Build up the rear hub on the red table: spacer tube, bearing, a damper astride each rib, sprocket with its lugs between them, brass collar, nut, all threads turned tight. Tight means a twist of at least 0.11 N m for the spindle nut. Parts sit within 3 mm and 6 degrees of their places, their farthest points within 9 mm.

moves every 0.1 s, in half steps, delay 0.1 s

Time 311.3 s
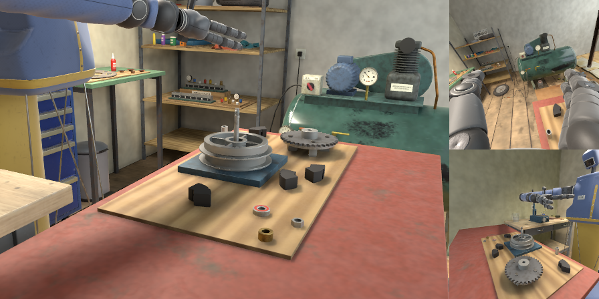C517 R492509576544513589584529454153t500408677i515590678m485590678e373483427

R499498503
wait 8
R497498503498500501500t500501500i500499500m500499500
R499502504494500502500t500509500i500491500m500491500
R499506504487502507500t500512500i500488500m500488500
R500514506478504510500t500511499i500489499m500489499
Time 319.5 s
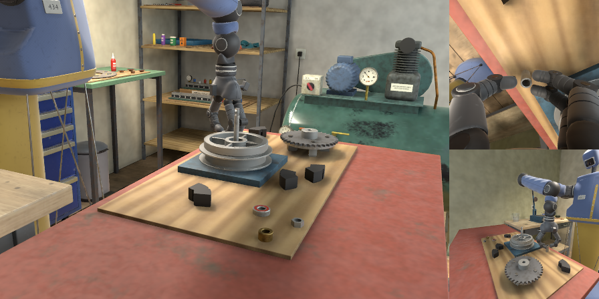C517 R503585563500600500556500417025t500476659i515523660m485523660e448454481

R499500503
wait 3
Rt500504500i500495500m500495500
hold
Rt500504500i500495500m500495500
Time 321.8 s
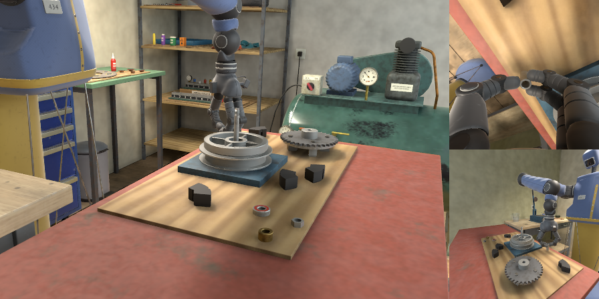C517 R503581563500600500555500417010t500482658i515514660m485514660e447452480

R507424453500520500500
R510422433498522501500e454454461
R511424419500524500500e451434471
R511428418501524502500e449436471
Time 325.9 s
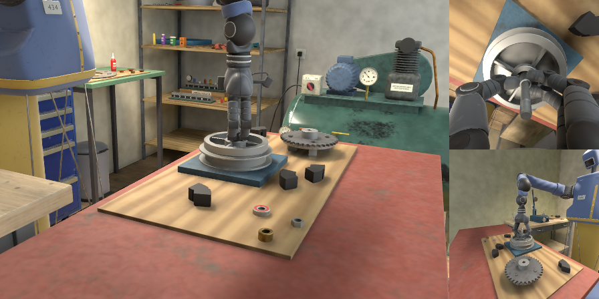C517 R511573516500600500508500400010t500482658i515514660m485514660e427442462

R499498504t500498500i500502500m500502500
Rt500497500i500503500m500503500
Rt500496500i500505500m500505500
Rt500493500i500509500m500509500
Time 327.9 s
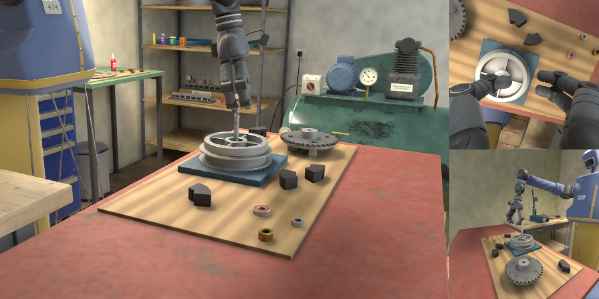C517 R514551497522597490481495402042t500467658i515531660m485532660e410433451

R513522406497520480500e451540458
R514526404503520490500e462564458
R516528403508520504500e484564472
R515532405512518515500e513546493
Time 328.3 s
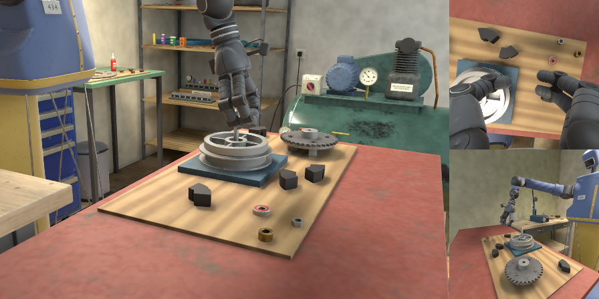C517 R517556477530594487466498406042t500467658i515531660m485532660e399441443

R518532413514518522500e536526512
R515532418516518526500
R515534422513518525500
R514542427511518524500
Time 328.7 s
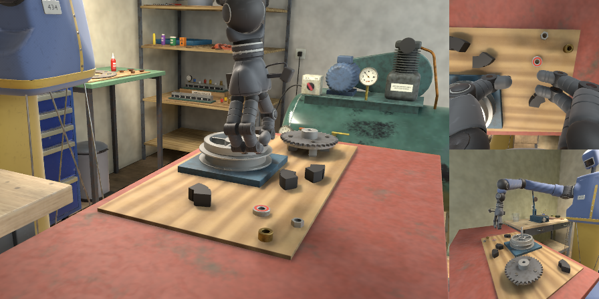C517 R521564457512599495454501411042t500467658i515531660m485532660e405447444

R509550443507518519500
R504556469504516511500
R499550490499510504500
R497540499498506501500
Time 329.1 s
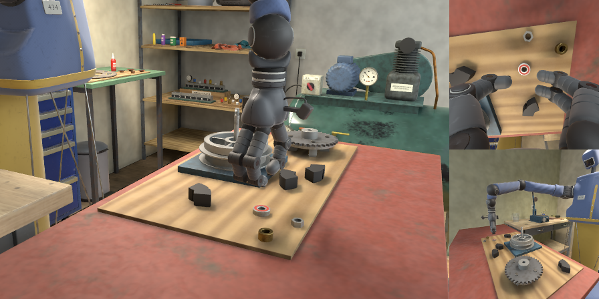C517 R523576447500600501443501418042t500467658i515531660m485532660e417455450

R498524505
R498512505
R499504503
hold
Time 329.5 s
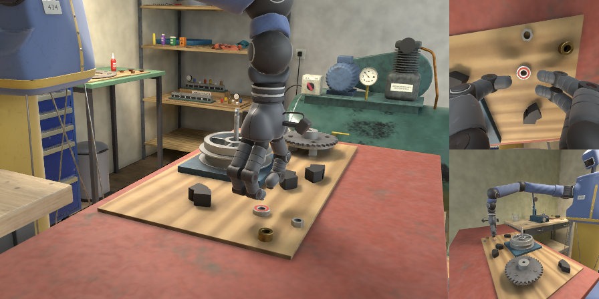C517 R523581447500600500442500419042t500467658i515531660m485532660e418459450

hold
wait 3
R499494503
hold
hold
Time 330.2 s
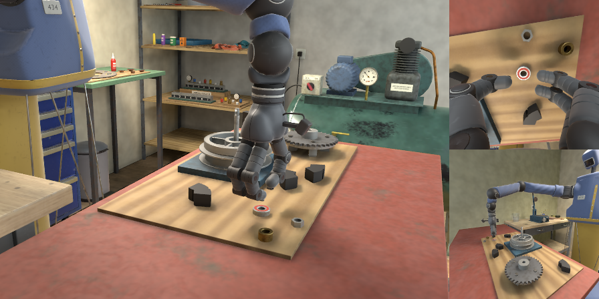C517 R523581447500600500442500419042t500467658i515531660m485532660e418459450

hold
R498512505
R498528507
R500538506
R501536504
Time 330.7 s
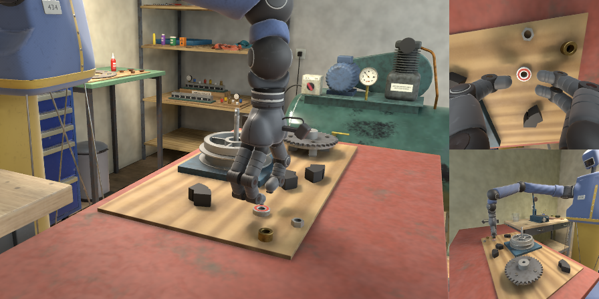C517 R523583447500600500442500419042t500467658i515531660m485532660e419460450

R499530503
R497520503
R497510503
R497504503
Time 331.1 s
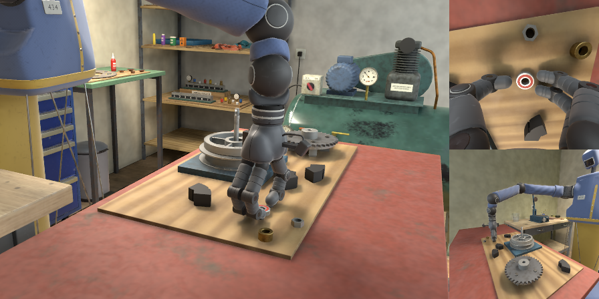C517 R523591448500600500442500419042t500467658i515531660m485532660e420464451

hold
Ri500501500
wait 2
Rt500506500i500495500m500495500
hold
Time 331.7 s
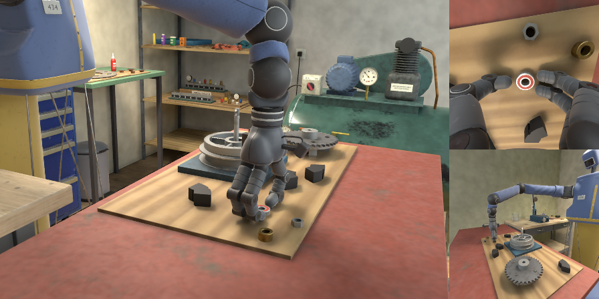C517 R523592448500600500442500419042t500467658i515531660m485532660e421465451

R499500503
Rt500503500i500495500m500495500
Ri500496500
Ri500496500m500496500
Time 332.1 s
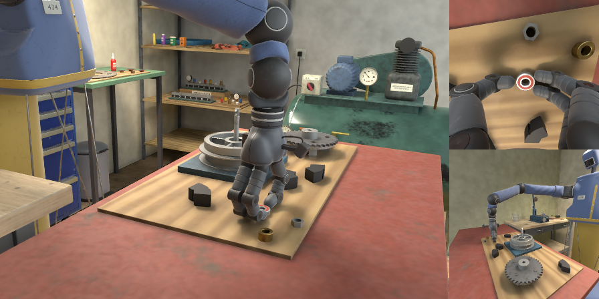C517 R523592448500600500442500419032t500472658i515526660m485527660e421465451

Rt500503500i500496500m500496500
Ri500496501m500496501
Rt500498500i500501500m500496500
Rt500500499i500499500m500500499
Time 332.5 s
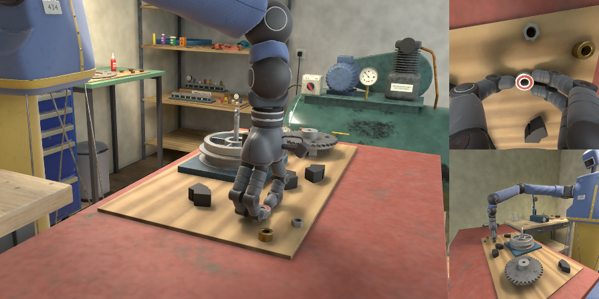C517 R523592448500600500442500419027t500474659i515522660m485523660e421465451

Rt500502499i500499499m500499499
hold
Rt500504500i500498500
Rm500498500
Ri500497500
Rt500503499i500497499
hold
R496492501
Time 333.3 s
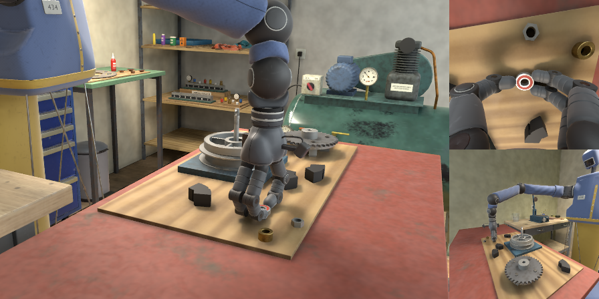C517 R523592448500600500442500419026t500474658i515522660m485522660e421465451

R496478501
R498456507e501478504
R497438516
R494430536
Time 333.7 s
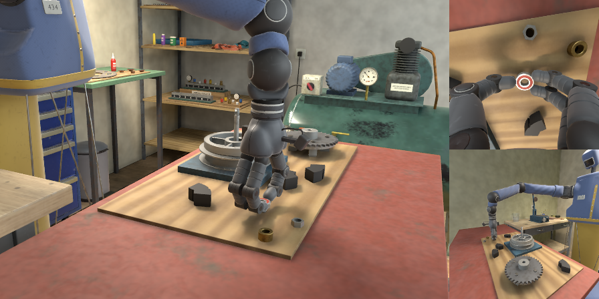C517 R523588448500600500442500419026t500474658i515522660m485522660e420462450

R488434566
R486438586
R484444593
R483446595
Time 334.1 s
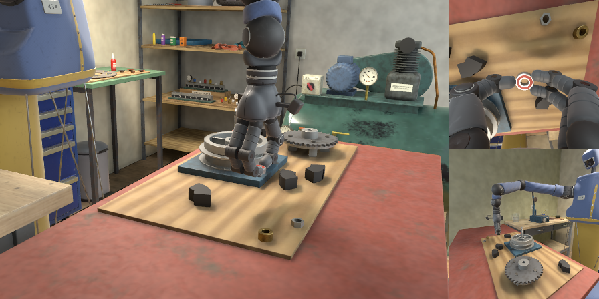C517 R520573462501600499442500419026t500474658i515522660m485522660e417454450

R483448595
R484446597e509472514
R484448597e510470516
R484446597e513450525
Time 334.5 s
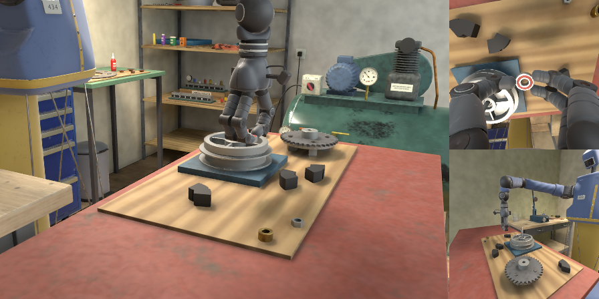C517 R517563482501600499442500419026t500474658i515522660m485522660e416448451

R484448597e516448528
R483446595e515460524
R484448593e515468524
R485454584e515454531
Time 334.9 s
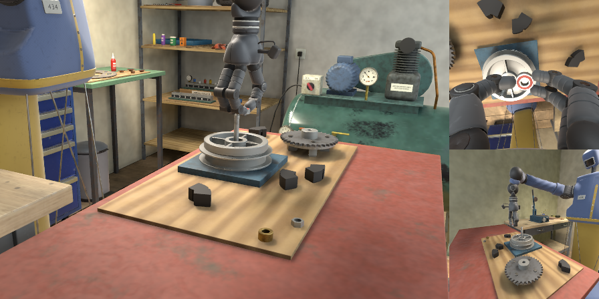C517 R513552502500600499442499419026t500474658i515522660m485522660e418437456

R488460572e513452531
R492474554
R493494534
R497510516
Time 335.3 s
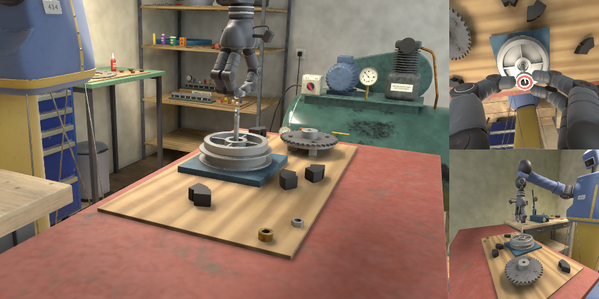C517 R511546515500600499442499419026t500474658i515522660m485522660e421428462

R498520505502500499500
R499520503
R499512503
R497504503m500497498
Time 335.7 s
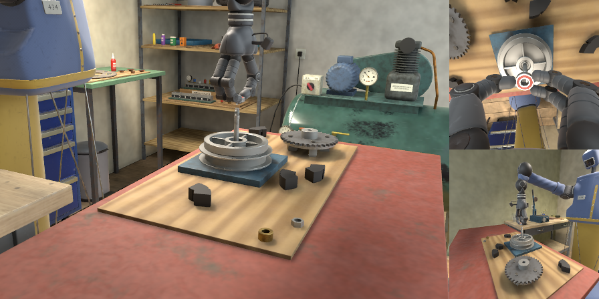C517 R511550516500600500442500419026t500474658i515522660m485522660e422431462

hold
hold
hold
R500506500
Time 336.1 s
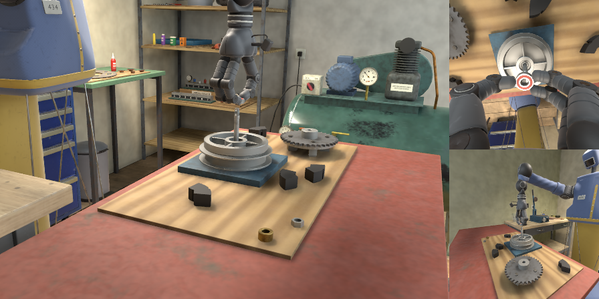C517 R511550516500600500442500419026t500474658i515522660m485522659e422431461

R499514498
R497514499
R498508501
R497506503
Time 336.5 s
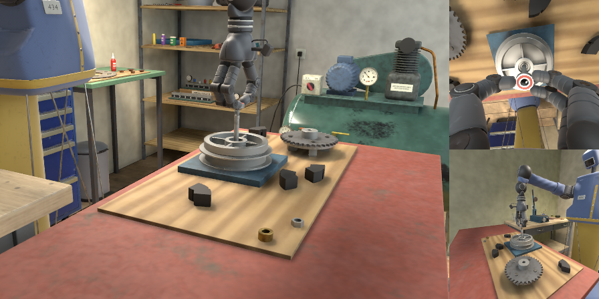C517 R511553516500600500442500419026t500474658i515522660m485522659e423433461

R497506503
R499506503
R499508503
R499506503
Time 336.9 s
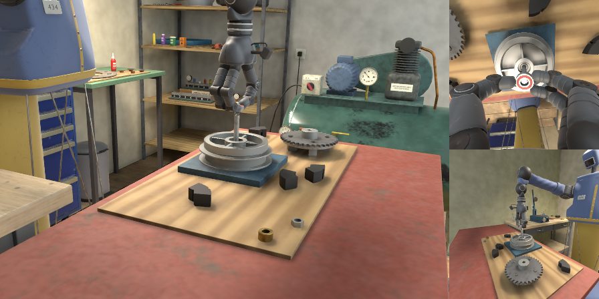C517 R511555516500600500442500419026t500474658i515522660m485522659e423434461

R499504503
hold
hold
hold
